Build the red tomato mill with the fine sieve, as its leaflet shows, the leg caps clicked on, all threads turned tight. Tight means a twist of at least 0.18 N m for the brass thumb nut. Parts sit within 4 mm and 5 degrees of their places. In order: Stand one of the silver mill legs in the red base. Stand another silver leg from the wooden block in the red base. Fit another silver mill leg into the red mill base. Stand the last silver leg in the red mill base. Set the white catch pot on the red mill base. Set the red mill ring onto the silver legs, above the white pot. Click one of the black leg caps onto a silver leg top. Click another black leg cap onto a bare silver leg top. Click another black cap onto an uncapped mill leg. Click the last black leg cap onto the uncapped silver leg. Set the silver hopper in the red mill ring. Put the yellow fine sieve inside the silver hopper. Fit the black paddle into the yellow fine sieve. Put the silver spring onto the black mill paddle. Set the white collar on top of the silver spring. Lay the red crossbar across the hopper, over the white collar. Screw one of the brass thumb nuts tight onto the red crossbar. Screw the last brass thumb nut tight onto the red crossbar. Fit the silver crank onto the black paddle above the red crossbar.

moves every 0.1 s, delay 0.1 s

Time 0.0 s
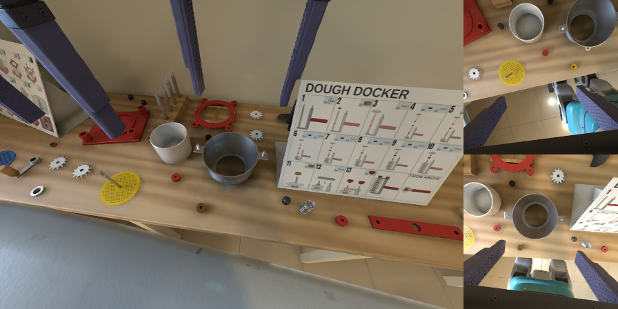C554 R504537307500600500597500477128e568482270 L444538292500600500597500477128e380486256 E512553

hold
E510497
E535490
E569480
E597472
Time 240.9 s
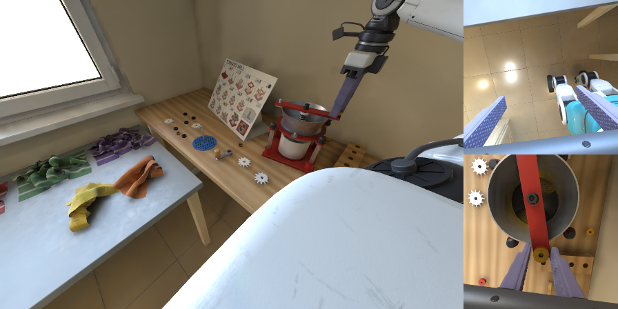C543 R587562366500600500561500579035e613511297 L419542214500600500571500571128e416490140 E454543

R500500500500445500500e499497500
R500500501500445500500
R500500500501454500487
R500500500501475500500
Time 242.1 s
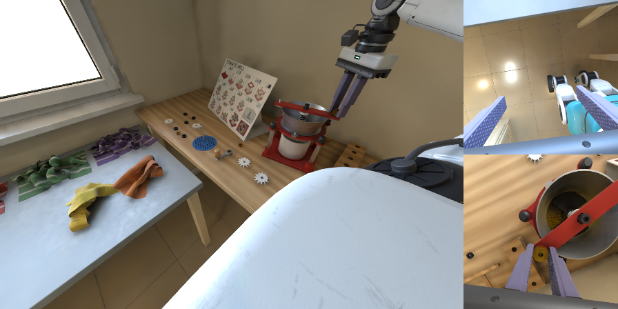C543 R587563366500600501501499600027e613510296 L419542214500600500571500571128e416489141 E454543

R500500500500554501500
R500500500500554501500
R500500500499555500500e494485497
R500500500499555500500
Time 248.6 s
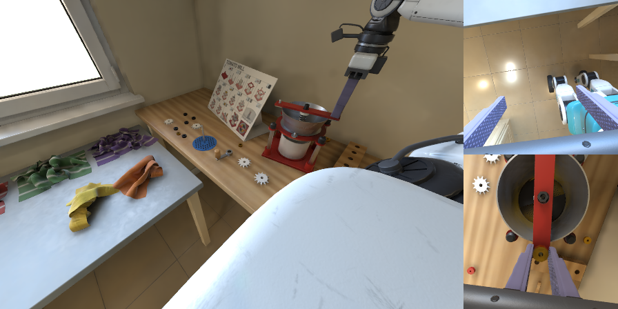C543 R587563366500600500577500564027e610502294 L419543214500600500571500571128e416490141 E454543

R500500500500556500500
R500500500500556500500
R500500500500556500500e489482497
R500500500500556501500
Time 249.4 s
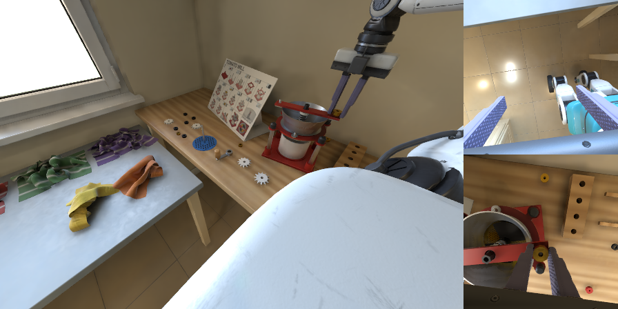C543 R587563366500600500552500415027e604491292 L419542214500600500571500571128e416490141 E454543

R499500500500556500500e499499500
R500500500500556501500e500499500
R500500500500556501500e502502500
R500500500500556500500
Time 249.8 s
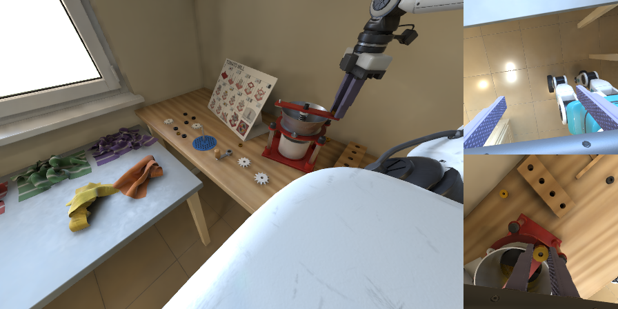C543 R587563366500600500470500405027e604491292 L419542214500600500571500571128e416490141 E454543

R500500500500547500500
R500500500500526500500
hold
hold
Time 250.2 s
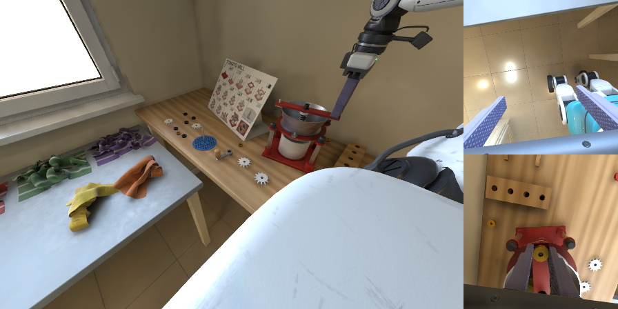C543 R587563366500600500432500427027e601488292 L419542214500600500571500571128e416490141 E454543

hold
R499500500500500500510
R500500500500500500508
hold
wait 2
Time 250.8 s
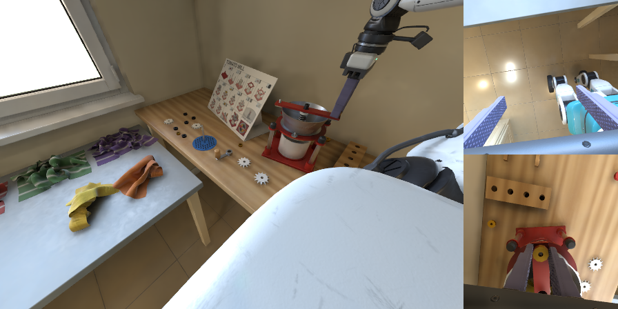C543 R587563366500600500432500427037e601488292 L419542214500600500571500571128e416490141 E454543

hold
R500500500500491500500
R500500500500469500500
R500500500500451500500
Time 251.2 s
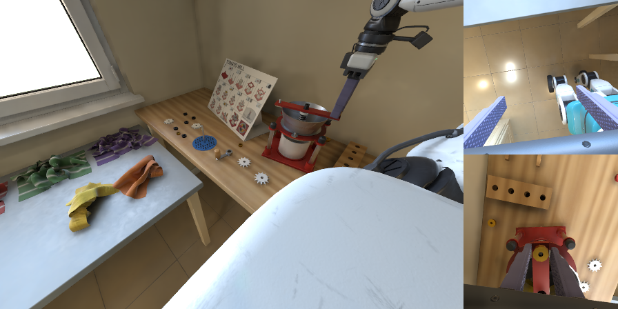C543 R587563366500600500441500419035e603491292 L419542214500600500571500571128e416490141 E454543

R500500500500445500500
R500500500500444500500
R500500500500444499500
R500500500500444499500
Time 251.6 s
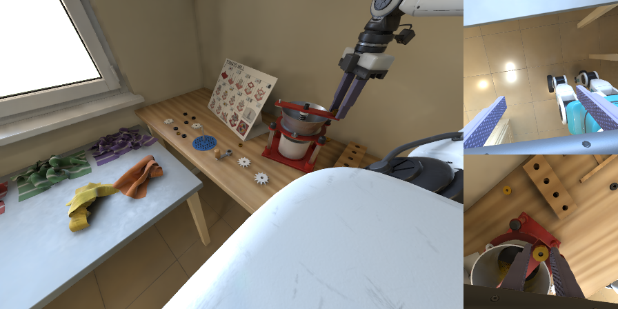C543 R587563366499600500521500402035e609499293 L419542214500600500571500571128e416490140 E454543

R500500500500444500500
R500500500500445500500
R500501500500445500500
R500501500500444500500
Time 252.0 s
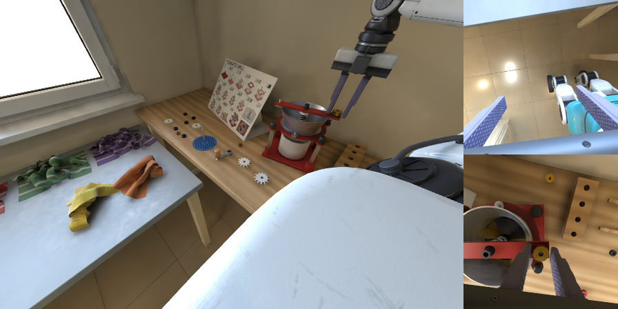C543 R587563365499600500587501451035e612506295 L419542214500600500571500571128e416490140 E454543

R500500500500444499500
R500500500500444499500
R500500500500444500500
R500500500500444500500e501506503
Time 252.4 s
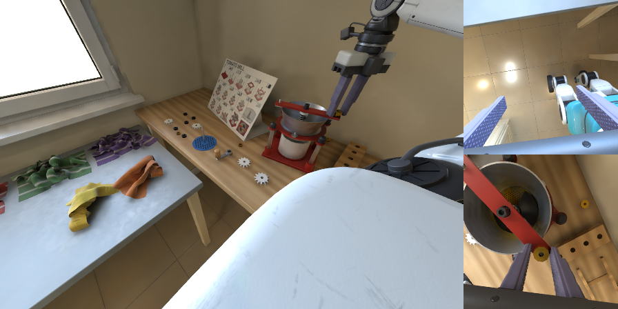C543 R587563366500600500594500534035e613512297 L419542214500600500571500571128e416490140 E454543

R500500500500444499500e499496499
R500500500500444499500
R500500500500444500500e500499499
R500500500500445500500e499496498
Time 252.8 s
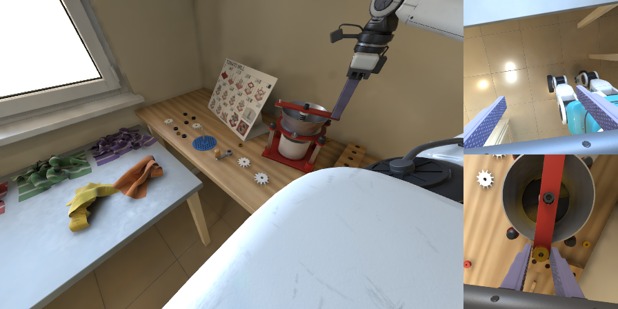C543 R587563366500600500535500594035e613512297 L419542214500600500571500571128e416490141 E454543

R500500500500445500500
R500500500500444500500e500500500
R501500501501444500500e500497498
R500500500501453500487
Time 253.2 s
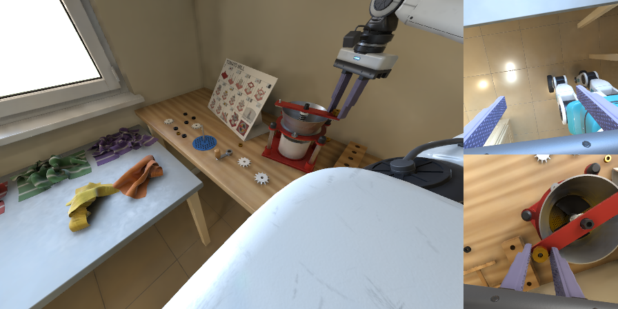C543 R587563366500600500453500588035e613511297 L419542214500600500571500571128e416489140 E454543

R500500500500475500500
R500500500500493500500
R500500500500499500500
hold
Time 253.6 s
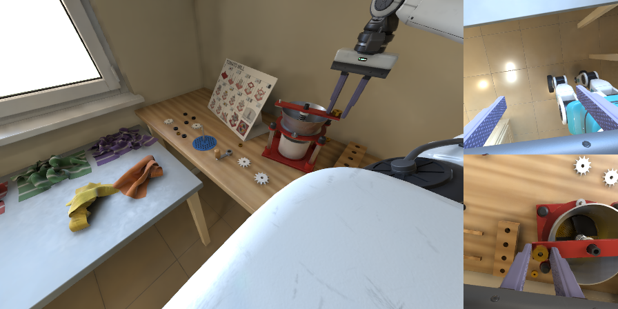C543 R587563366500600500427500568027e613512297 L419542214500600500571500571128e416490140 E454543

hold
R500500500500509500500
R500500500500531500493
R500500500500549500504
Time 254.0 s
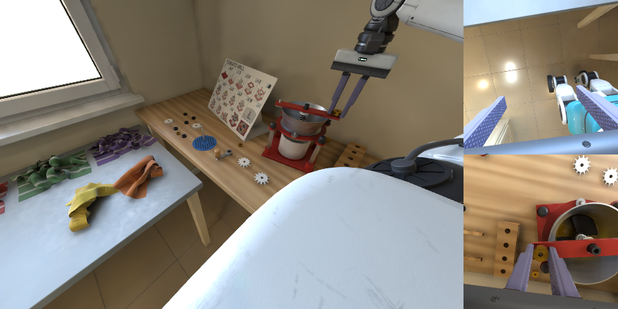C543 R587563366500600500435500576027e613511297 L419542214500600500571500571128e416490140 E454543

R499500500500555500500
R499500500500556500500e495485496
R500500500500556501500
R500500500500556501500
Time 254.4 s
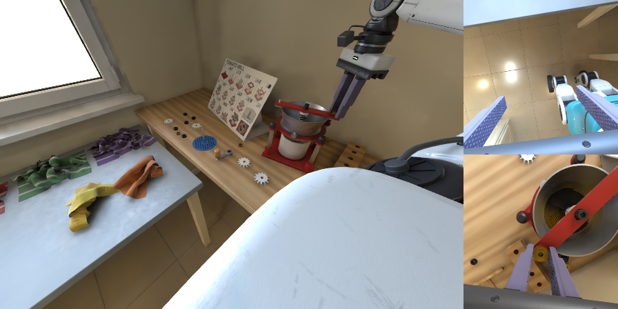C543 R587563366500600500513500599027e611505295 L419542214500600500571500571128e416489141 E454543

R500500500500556500500
R500500500500556500500e492483497
R500500500500556500500
R500500500500556500500
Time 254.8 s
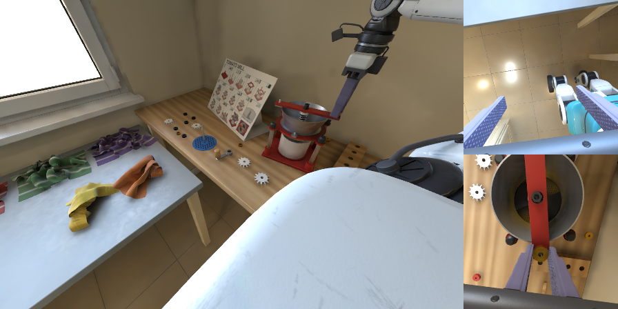C543 R587563366500600501584500555027e608499293 L419542214500600500571500571128e416489141 E454543

R500500500500556500500
R500500500500556500500e488481498
R500500500500555501500e490485499
R500500500500555501500e495493499
